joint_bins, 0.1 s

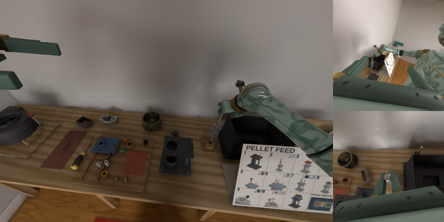R joints 57 38 -52 96 72 -89 -123, 597 -210 286, 55 14 -82, 23 -97 -1, 14. L joints 30 54 30 134 -79 90 -34, 293 230 625, 29 -94 -16, -95 -30 0, 110. Torso joints 421. Base. Camera 123 9 699, 73 8 -67, 11 -99 0

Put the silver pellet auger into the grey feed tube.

136 126 128 133 137 114 139 0 128 128 128 128 128 128 128 255 128 128 128 128
